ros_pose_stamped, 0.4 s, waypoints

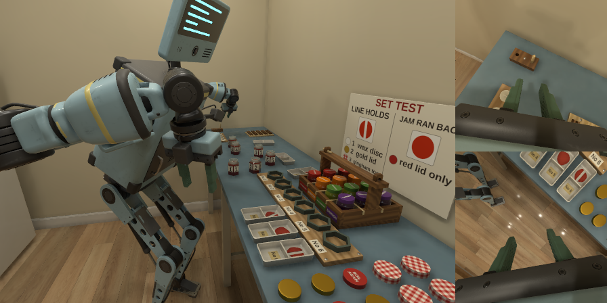R 406 -407 224, 2 19 -98, 99 -10 0, 55. L 23 836 140, -44 45 -78, 72 70 0, 30. Base. Camera 624 -836 460, -31 89 -32, 94 33 -1
right_pose: {position: {x: 0.4058, y: -0.4069, z: 0.2243}, orientation: {x: -0.739, y: -0.666, z: -0.072, w: 0.065}}
right_gripper: {position: 0.0553}
left_pose: {position: {x: 0.0232, y: 0.8361, z: 0.1397}, orientation: {x: -0.368, y: -0.868, z: -0.127, w: 0.307}}
left_gripper: {position: 0.0303}
base: {forward: 0.0000, left: 0.0000, turn_left: 0.000}

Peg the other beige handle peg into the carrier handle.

right_pose: {position: {x: 0.4058, y: -0.4068, z: 0.2246}, orientation: {x: -0.739, y: -0.666, z: -0.072, w: 0.065}}
left_pose: {position: {x: -0.0238, y: 0.8840, z: 0.1113}, orientation: {x: -0.353, y: -0.855, z: -0.145, w: 0.352}}
base: {forward: 0.0001, left: -0.0002, turn_left: 0.000}
